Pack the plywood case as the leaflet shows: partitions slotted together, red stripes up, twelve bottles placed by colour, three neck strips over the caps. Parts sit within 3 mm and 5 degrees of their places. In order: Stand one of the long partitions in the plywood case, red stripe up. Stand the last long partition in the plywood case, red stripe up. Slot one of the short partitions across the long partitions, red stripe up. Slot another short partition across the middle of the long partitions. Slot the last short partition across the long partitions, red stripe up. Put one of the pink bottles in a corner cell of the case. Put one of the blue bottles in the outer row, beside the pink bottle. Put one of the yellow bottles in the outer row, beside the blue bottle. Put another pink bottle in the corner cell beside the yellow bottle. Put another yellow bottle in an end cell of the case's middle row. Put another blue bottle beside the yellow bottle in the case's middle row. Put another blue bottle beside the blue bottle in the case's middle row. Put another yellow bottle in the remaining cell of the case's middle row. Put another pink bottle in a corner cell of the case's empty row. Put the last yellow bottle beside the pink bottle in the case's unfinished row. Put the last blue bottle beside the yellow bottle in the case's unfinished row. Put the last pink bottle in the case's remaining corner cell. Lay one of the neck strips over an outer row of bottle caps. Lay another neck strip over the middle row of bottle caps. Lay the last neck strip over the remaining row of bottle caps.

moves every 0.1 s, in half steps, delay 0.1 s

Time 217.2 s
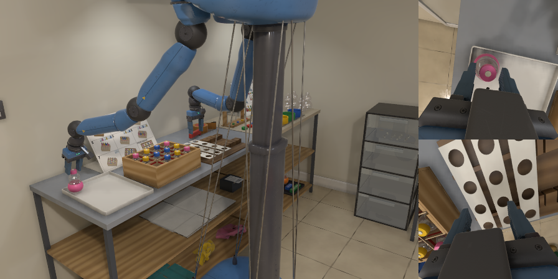C519 R474655737500600500574500568068e528599678 L336664622470593523561500579044e426583588

L500504500500500500500
hold
hold
L500500500500500500483
hold
hold
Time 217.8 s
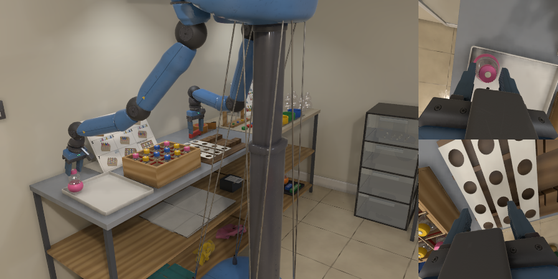C519 R474655737500600500574500568068e528599678 L336664622470593523561500579044e426583588

hold
hold
hold
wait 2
L500478500
L502452499
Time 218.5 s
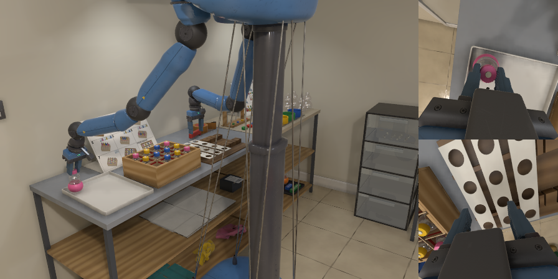C519 R474655737500600500574500568068e528599678 L336664623470593523561500579029e426583588

L508426501
L518410504
L540410509
L561422513
L579440519
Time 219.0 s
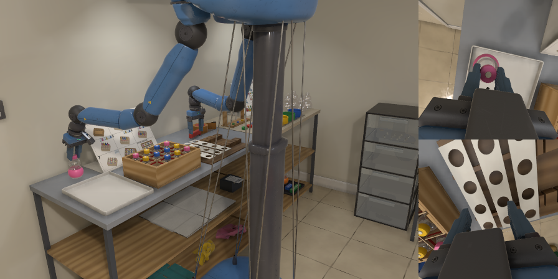C519 R474655737500600500574500568068e528599678 L342642624470592523561500579029e438591586

L591458522
L598474524
L601482525
L603490523
L603498523
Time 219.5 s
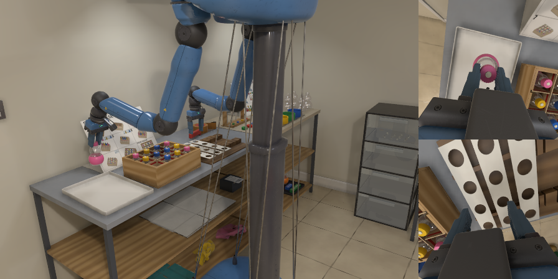C519 R474655737500600500574500568068e528599678 L365633629469592523561500579029e454598584

L604502525
L604502525
L603500523
L603500523
L604502525
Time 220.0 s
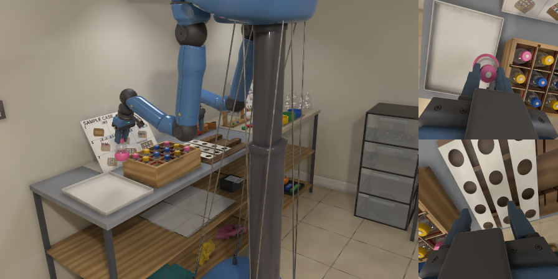C519 R474655737500600500574500568068e528599678 L393632636469592523561500580029e473603578

L603502523
L603504523
L597506523
L578506518
L553508512
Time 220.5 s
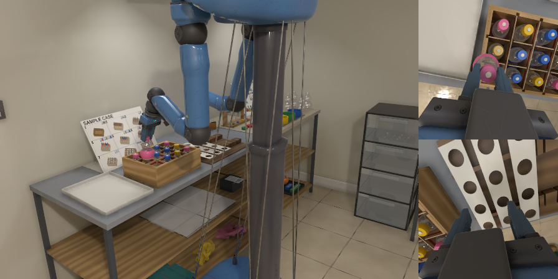C519 R474655737500600500574500568068e528599678 L422633642469592523561500580029e484603567

L526506507
hold
hold
L500500500
L500502500
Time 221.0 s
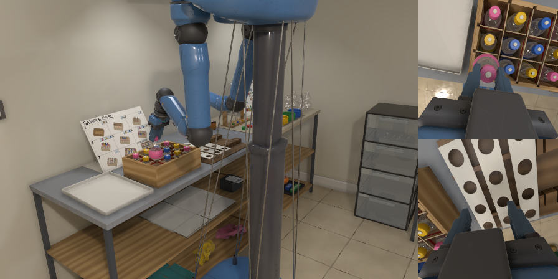C519 R474655737500600500574500568068e528599678 L429634644470592523561500579029e485603565

L502516499
L502536499
L500552500501500502500
L500562500
L500568500
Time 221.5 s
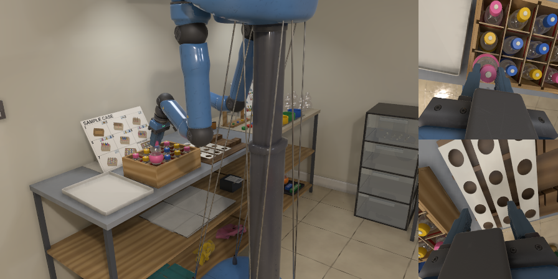C519 R474655737500600500574500568068e528599678 L429643644469592523561500579029e487603562

L500570500
L502568499
L502560499
L500542500
L500522500
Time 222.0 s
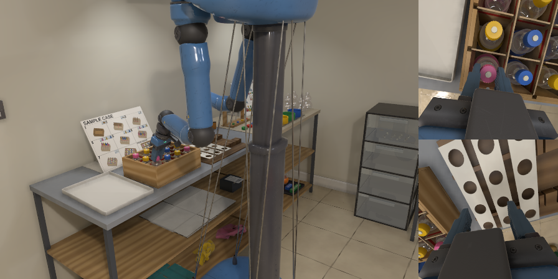C519 R474655737500600500574500568068e528599678 L429660644469592523561500579029e487603561

L500508500
hold
hold
L502500499500500500512
hold
hold
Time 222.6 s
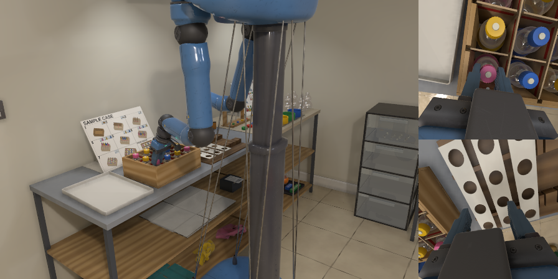C519 R474655737500600500574500568068e528599678 L429663644469592524561500579029e487603561

hold
hold
L500500500
R508500507500498500500 L498490501
R520500520500496500500 L498472501
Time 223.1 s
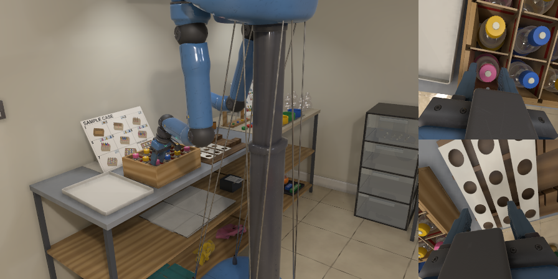C519 R474655737500600500573500568068e528599678 L429663644469592524561500579041e487603561

R536504536500492500500 L498450497
R550512550500486500500 L493430491
R557526557500482500500 L482432474496500495540
R557542557500484500500 L467456452490498487540
R547558547502488499500 L453480438487494480540
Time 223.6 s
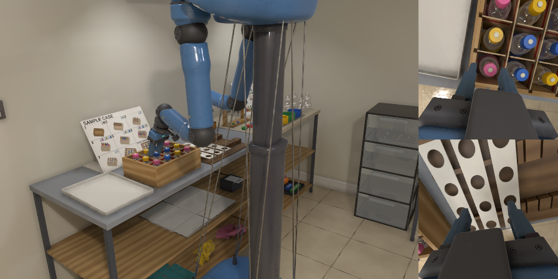C519 R485658748500600500566500575068e530598682 L427649641471593523561500579041e488603561

R532572534 L445492427484492477540
R518572519 L445500424480494475540
R506556508 L449504426480494475533
R501534502 L454512432483494478500
R500512500 L457522439486494483500
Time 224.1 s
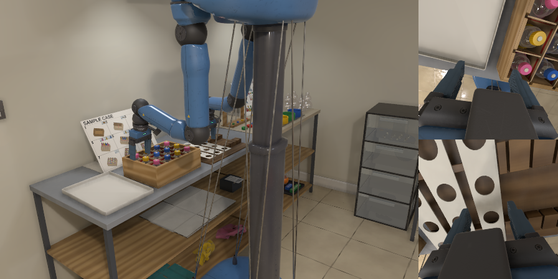C519 R493677756500600500562500578068e529596689 L412647620493600506556499583094e480603573

L468530454491496489500
L481534472
L490528487
L496514495498500501500
hold
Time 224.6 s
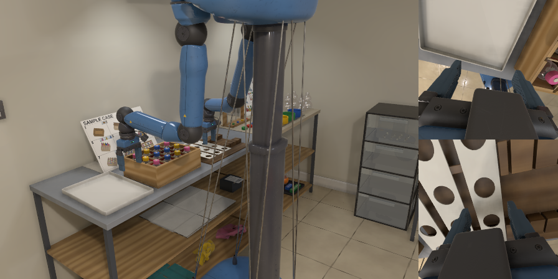C519 R493677756500600500562500578068e529596689 L406654611500600501554499584094e476603574

hold
R500514500
R500526500498500501500
R500524500
R502514499
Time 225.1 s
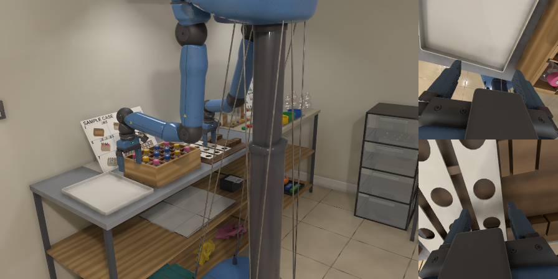C519 R493681756500600500562500578068e529595690 L405655611500600501554500584094e476603574

R502506499
hold
hold
R500498500500500500486
hold
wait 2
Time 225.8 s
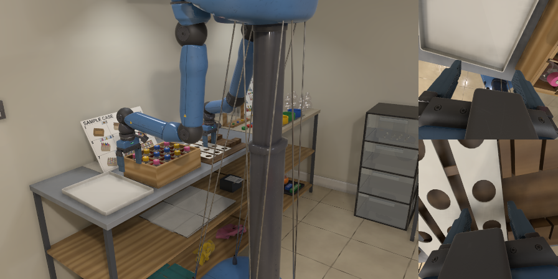C519 R493682756500600500562500578068e529595690 L405655611500600501554500584094e476603574

R500500500
hold
hold
hold
R500478500
R498454497
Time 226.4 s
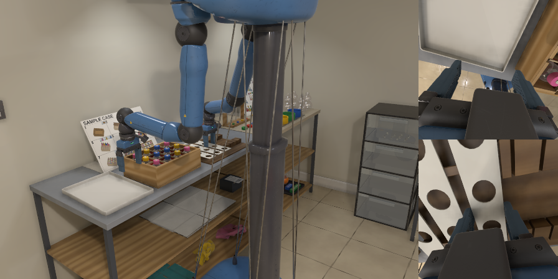C519 R493682756500600499562500578056e529595691 L405655611500600501554500584094e476603574

R489432489
R476418476
R456422461
R446438451500502500500
R452460456500514500500
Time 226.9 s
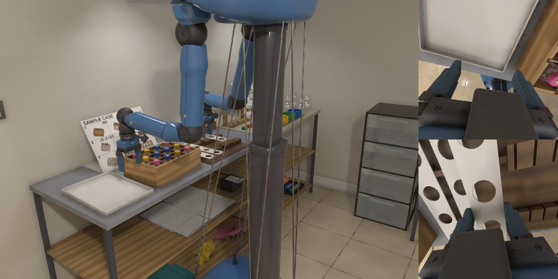C519 R487664751500600500562500578056e530598684 L406655611500600501554500584094e476603574

R463478466497526500500
R468488472497534500500
R469490474500536500500
R465490469500534500500
R463492466498534501500
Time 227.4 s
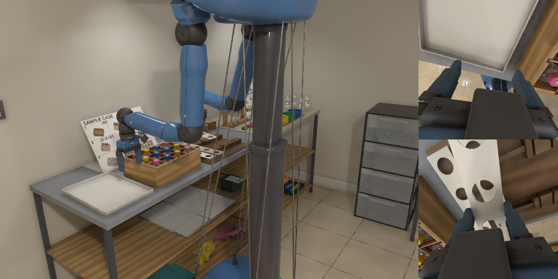C519 R475657740500600500581500558056e527599680 L405655611500600500554500584094e476603574

R457492462498536501500
R452494459500536500500
R447496455500534500500
R443498451500534500500
R441500447500536500500
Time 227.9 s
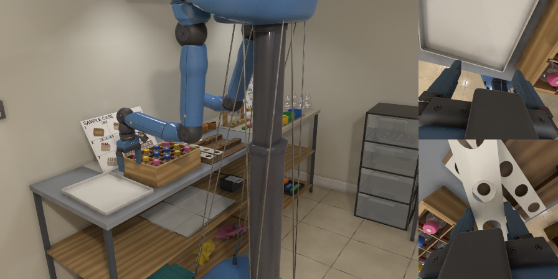C519 R462656729500600500596500528056e522598677 L405655611500600501554500584094e476603574

R441500447500536503500
R441500447500534503500
R441498445498534501500
R439498446500536500500
R441500447500536500500
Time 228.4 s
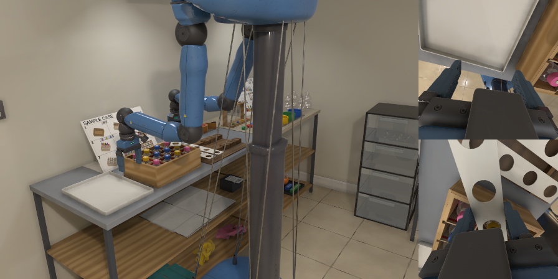C519 R447656715500600500600500497056e516596675 L405655611500600501554500584094e476603574

R444500452498536501500
R451498457498534501500
R459500461498534501500
R464500467500536500500
R469500474500536500500
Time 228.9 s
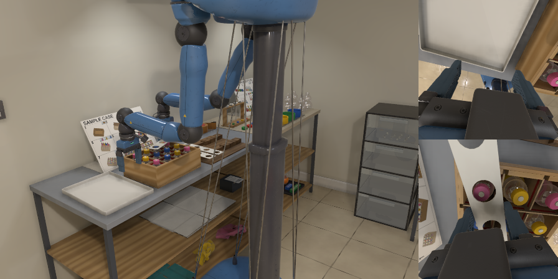C519 R432656703500600500593500464056e507593673 L405655611500600501554500584094e476603574

R472498474500534503500
R462500464500524503500
R450504456500514500500
R452508459500508500500
R464508467
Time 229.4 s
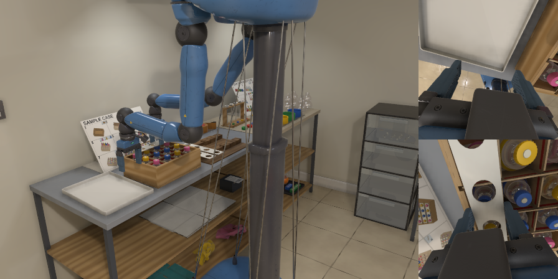C519 R422656693500600500580500440056e498588671 L406655611500600500554500584094e476603574

R481504482
hold
hold
hold
R500500500
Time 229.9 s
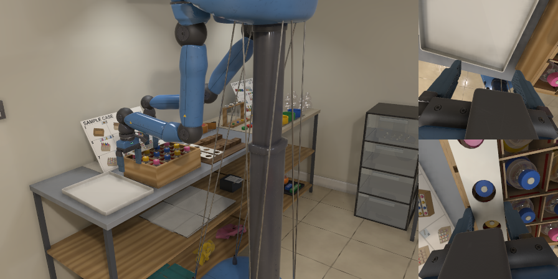C519 R417658689499600500579501439056e494585670 L405655611500600501554500584094e476603574

hold
R499502498
R500508497
R502516499
R502522499502498503500
